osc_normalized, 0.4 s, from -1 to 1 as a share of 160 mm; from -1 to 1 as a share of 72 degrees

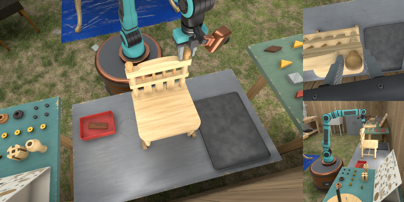R 475 -500 428, 0 0 -100, 88 48 0, 40. Base. Camera 460 -1000 970, -13 45 -88, 98 18 -6

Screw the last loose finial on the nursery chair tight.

[0.003, -0.002, 0.004, -0.001, 0.002, 0.281, 0.27, 0.000, 0.000, 0.000]
